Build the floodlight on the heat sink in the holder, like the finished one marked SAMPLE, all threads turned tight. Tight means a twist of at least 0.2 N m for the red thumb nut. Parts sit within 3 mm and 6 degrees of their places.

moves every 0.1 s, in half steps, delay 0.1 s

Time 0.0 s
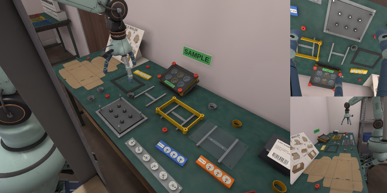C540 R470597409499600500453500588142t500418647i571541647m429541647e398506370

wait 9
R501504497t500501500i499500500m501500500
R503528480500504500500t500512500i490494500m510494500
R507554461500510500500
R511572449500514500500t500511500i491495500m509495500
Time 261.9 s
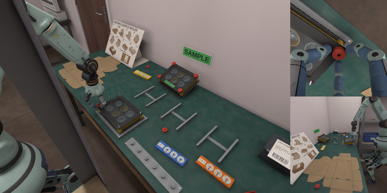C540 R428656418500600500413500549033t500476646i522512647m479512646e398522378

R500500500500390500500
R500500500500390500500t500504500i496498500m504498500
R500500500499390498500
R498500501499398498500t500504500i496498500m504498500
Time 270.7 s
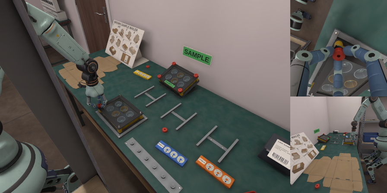C540 R428657417499600500584500555020t500482646i516509646m484507646e398523379

R501498504502610499500
R501498504502610499500
R501498504502610499500
R501498504502612499500i487493493
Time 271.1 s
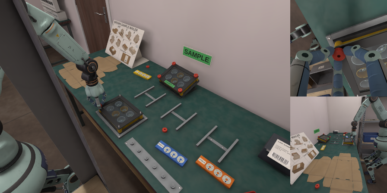C540 R428657418500600500597500475020t500483646i516510646m484508646e398523379

R503498503501612502500
R503498503501610502500
R503498501500610500500
R503498501499608498500t500509495i490494495m513494493
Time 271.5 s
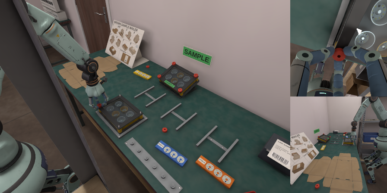C540 R428657418499600500545500411020t500483646i516510646m484508646e399523379

R503498501500610500500t500503498i497498498m504498498
R503498501502594499500t500499500i501501500m499500500
R502498499500518500500t500496500i502502500m497501500
R500498500499436498500t500495501i504502500m496501500
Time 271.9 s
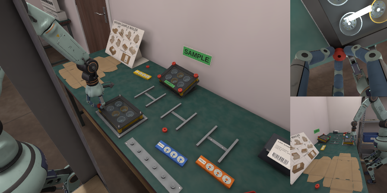C540 R428657418499600500468500405023t500482646i517511646m483510647e398523379

R500500500499398498500t500496500
R500500500500390500500i501500500
R500500500500390500500t500498500m499501500
R500500500500388500500i500500501m499501500
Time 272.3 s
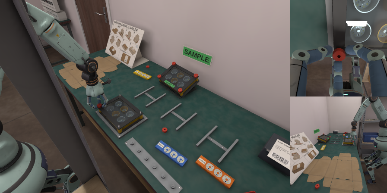C540 R428657418500600500541500409030t500478646i520512646m479510647e398523379

R500500500500390500500i501500500
R500500500500390500500t500499500m500501500
R500500500499388498500i501500500m500501500
R500500500499390498500
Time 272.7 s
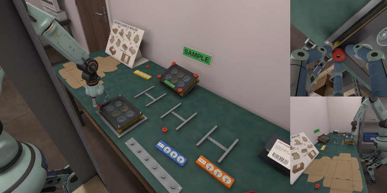C540 R428657418500600500595500470032t500476646i521512646m479511647e398523379

R500500500500390500500
R500500500500390500500
R500500500500390500500
R500500500500392500500
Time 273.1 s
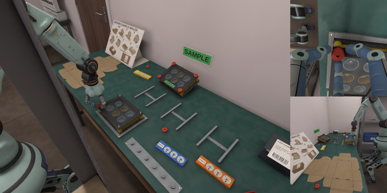C540 R428657418500600500586500550032t500476646i521512646m479512647e398523378

R500500500500390500500
R500500500499390498500
R500500500499390498500
R500500500499388498500
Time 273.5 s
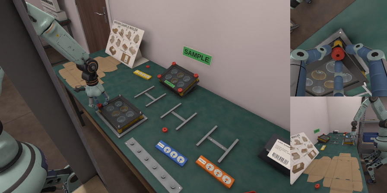C540 R428657418500600500531500595032t500476646i521512646m479512647e398522378

R500500500500390500500
R500500500500390500500
R500500500499388498500
R500500500499390498500
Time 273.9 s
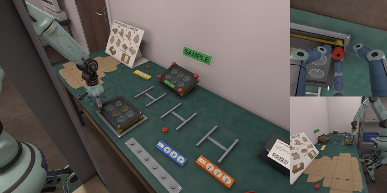C540 R428657418499600501449499586032t500476646i521512646m479512647e398523378

R500500500499390498500
R500500500499390498500
R500500500500390500500
R500500500500390500500t500504500i496498500m505497500
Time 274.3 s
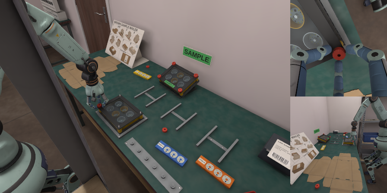C540 R428657418500600500400500510032t500476646i521512646m479512647e398523378

R500500500499390498500
R500500500499398498500t500504500i496498500
R500500500500438500500t500504500i498499500m505497500
R500500500500478500500t500504501i501500500m501500500
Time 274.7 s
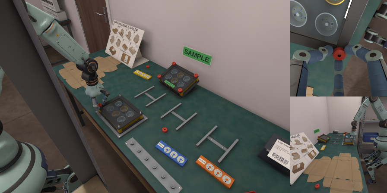C540 R428657418500600500418500443025t500480646i518511647m483510647e398523379

R500500500500496500500t500504501i501500500
Rt500501500i498498499m504499499
Rt500505497i491495496m510495495
Rt500509495i485491493m516491492
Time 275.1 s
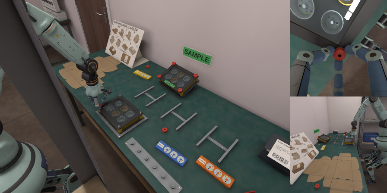C540 R428656418500600500424500435022t500482647i518510647m484509647e398523378

Rt500512493i483490491m519489489
R502500499500526500500t500513493i483490491
R502500499500570500500t500513493i482490490m519489489
R500500500500600500500t500513493
R500500500500608500500t500515492i479489488m522487486
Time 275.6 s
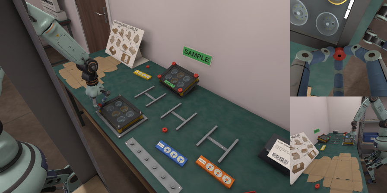C540 R428657418500600500410500456019t500483646i517509646m485509647e398523379

R500500500501610502500t500518491i476488486m524486484
R500500500501610502500t500520489i474487484m526484482
R500500500500610500500
R498498501500610500500
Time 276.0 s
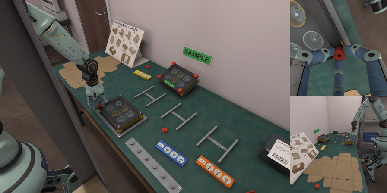C540 R428657418499600500407499536019t500483646i517509646m486508646e399523379

R498498501501612502500
R498500501501612502500
R499498503500610500500
R499498503500610500500
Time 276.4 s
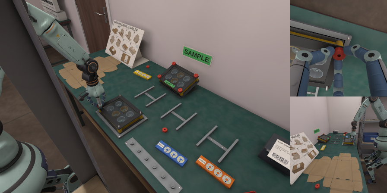C540 R428657418500600500464500593019t500483646i516509646m485507646e399523379

R499498503501610502500
R499498503501610502500
R499498503500610500500
R500498504500610500500
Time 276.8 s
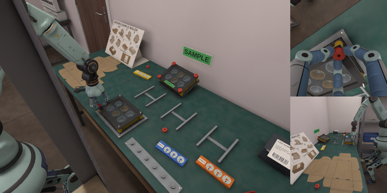C540 R428657417499600500554501584019t500483646i516509646m485507646e398523379

R500498504502610499500
R501498504502610499500
R501498504503612501500
R501498504503610501500
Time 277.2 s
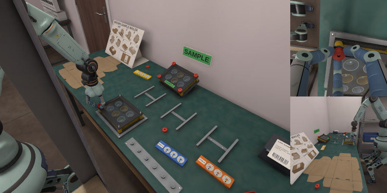C540 R428657418500600500599500516019t500483646i515509646m484506647e398523379

R501498504500610500500
R501498504500610500500
R501498504502612499500i477486485m527487482
R503498503502610499500
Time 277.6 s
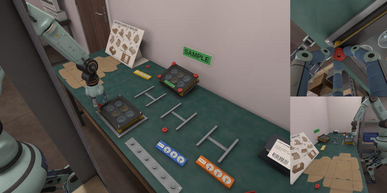C540 R428657418499600499584500446019t500483646i515510646m484506647e398523379

R503498503500610500500
R503498503500610500500
R503498501502610499500t500511495i488492494m515493493
R503498501502610499500t500499500i499500500m500499500
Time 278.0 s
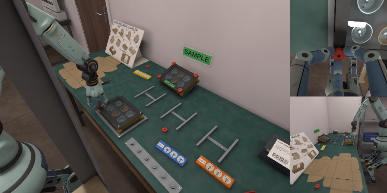C540 R428657418499600499517499401019t500483646i515509646m484507647e398523379

R503498501500562500500t500498500i502501500m498501500
R503498501500472500500t500496500i503502500m497501500
R501500502500410500500t500495500i504502499m495503499
R500500500500392500500t500495500i505502500m496504499
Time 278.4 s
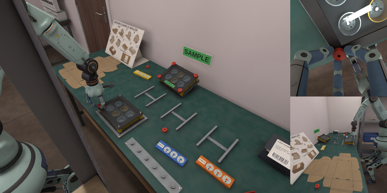C540 R428657418500600500482500402024t500481646i518511646m481508647e398523379

R499500498500390500500i502501500m497504499
R499500498499390498500m499502500
R500500500499390498500m501501500
R500500500500390500500
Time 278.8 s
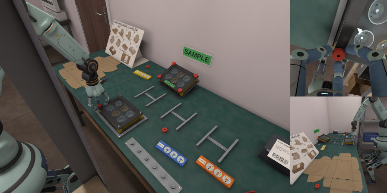C540 R428657418500600500560500420033t500476646i521512646m478512646e398523379

R500500500500390500500
R500500500500392500500
R500500500500390500500
R500500500500390500500
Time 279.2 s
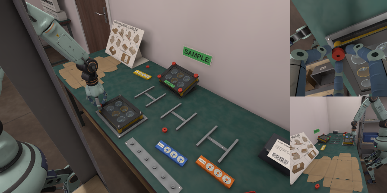C540 R428657418500600500600500491032t500476646i521512646m479513646e398523379

R500500500500390500500
R500500500500390500500
R500500500499388498500
R500500500499388498500
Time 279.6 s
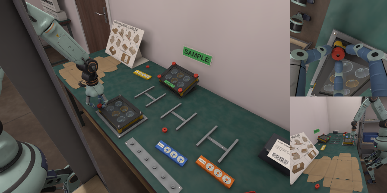C540 R428657418500600500574500567032t500476646i521512646m479513646e398523378

R501500502500390500500
R501500502500390500500
R500500500499390498500
R499500498499390498500
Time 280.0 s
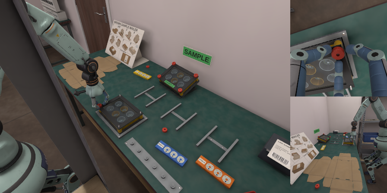C540 R428657418499600501499499600032t500476646i521512646m479513646e398523379

R500500500500392500500
R500500500500390500500
R500500500499390498500
R500500500499390498500
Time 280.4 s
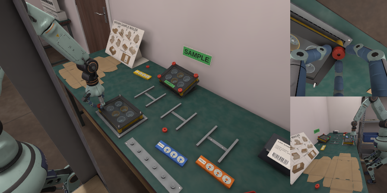C540 R428657418499600501425499566032t500476646i521512646m479513646e398523378

R500500500499388498500
R500500500499390498500
R500500500500390500500t500504500i496498500m504497500
R500500500500390500500
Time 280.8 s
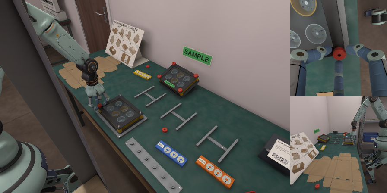C540 R428657418500600500401500489032t500476646i521512646m479513646e398523379

R500500500500416500500i496498500
R500500500500458500500t500504500i496497500m504498500
Ri501500500m504498500
Rt500504501m504498500
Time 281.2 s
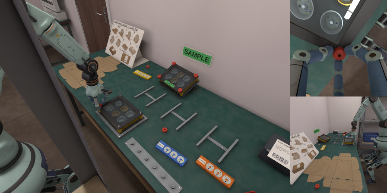C540 R428657418499600500425500434024t500481646i517511647m483510647e398523379

Rt500499500i499499499m501500499
Rt500507497i488493495m511494494
Rt500511494i482489491m516490490
R500500500500524500500t500513494i481489490m518489490
R500500500500566500500t500513493i481489489m519489489
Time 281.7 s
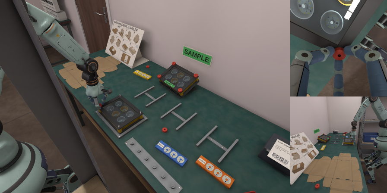C540 R428657418499600500424500435020t500483646i516510646m484509646e398523379

R500500500500594500500
R500500500500606500500t500514493i479489488m520489488
R500500500500606500500t500516492i477487486m522487486
R500500500500606500500t500518490i474486484m524486484
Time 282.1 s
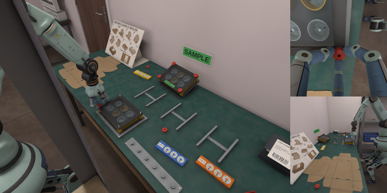C540 R428657418500600500400500491019t500483646i516509646m485509646e398523379

R500498500501606502500t500519490i474486483m525486483
R501498502501604502500
R501500502500606500500
R499498503500606500500
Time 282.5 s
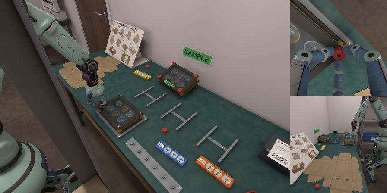C540 R428657418500600500431500573019t500483646i516508646m486508646e398523379

R499498503501604502500
R501500502501606502500
R499498503500606500500
R499498503500604500500i474488483m524486484
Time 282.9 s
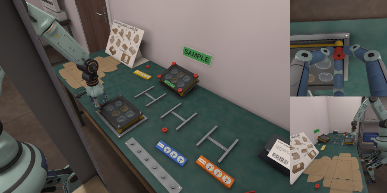C540 R428657418499600500504500600019t500483646i516508646m485508646e398523379

R499500503502606499500
R501498502502606499500
R501498502501606502500
R501498504501604502500
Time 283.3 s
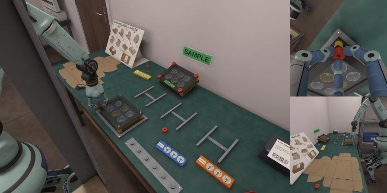C540 R428657418500600500568500573019t500483646i515509646m485508646e398523379

R501498504500596500500
R501498502502576499500
R501498502502564499500
R501498502500562500500
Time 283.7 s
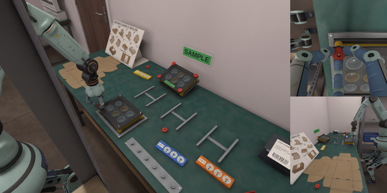C540 R428657418500600500599500514019t500483646i516508646m485508646e398523379

R501498502500560500500
R501498502500560500500
R501498502500560500500i473490484m523483484
R501498504502560499500
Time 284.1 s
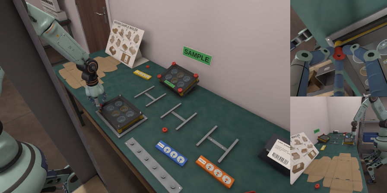C540 R428657418499600500595500468019t500483646i517507646m486510646e398523379

R503498503502552499500
R503498501500536500500i471491483m521481484
R503498501500524500500
R503498501500520500500i470493482m520481484
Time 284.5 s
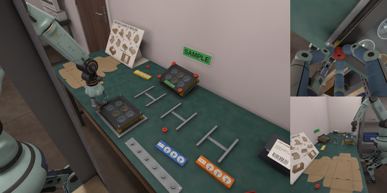C540 R428657418499600500577500436019t500483646i518506646m487510646e398523379

R503498501500522500500
R503498501500522500500
R502498499500520500500t500519489i469495483
R502498499500520500500
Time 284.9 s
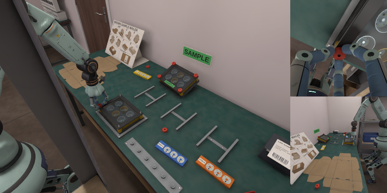C540 R428657418499600500565500424019t500483646i517505645m485509646e398523379

R501498497500520500500i469497483m522481483
R501498497500520500500
R501498497500520500500t500518490i469498483m522478483
R501498497500520500500
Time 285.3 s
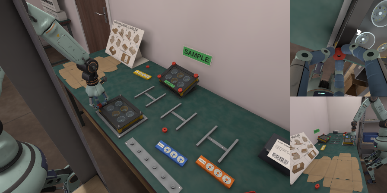C540 R428657418499600500555500416019t500484645i517505645m485510646e399523379

R501498497500530500500i469499483m521477482
R499500498500546500500
R499500498500556500500i473493484m521478483
R499500498500562500500
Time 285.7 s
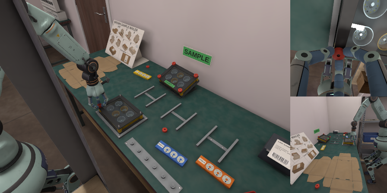C540 R428657418499600500534500406019t500483646i514510645m485509646e399523379

R500500500500554500500
R503498501500536500500i482484487m519480484
R507500502499524498500t500523488i504487501
R508500499500520500500t500519490i500488498m518496490
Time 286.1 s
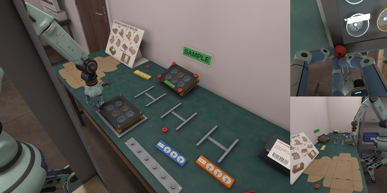C540 R427657418499600500497500400010t500485644i493508635m487496642e398523379

R506500493500520500500t500516492m518504493
R504500492500520500500i496492496m518503492
R502502493500528500500t500516491i495492496m519502492
R502502493500544500500t500518490i494491495m520501491
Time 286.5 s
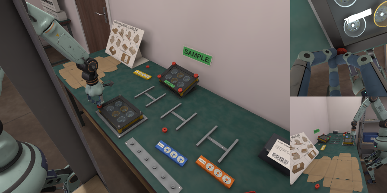C540 R428656419500600500482500402003t500488645i496503637m492492639e398523379

R502502493498542501500
R502504493498522501500t500497502i511501510m500513507
Ri511501509m501513506
Rm502512506
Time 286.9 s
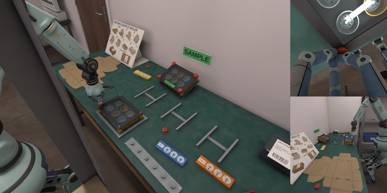C540 R428656419500600501457500410003t500488645i495503638m492492641e398522379

Ri509500507m504511504
R500502500500500500500i508500507m506510504
Rt500505498i508500505m506510501
Rt500514494i498494497m516503493
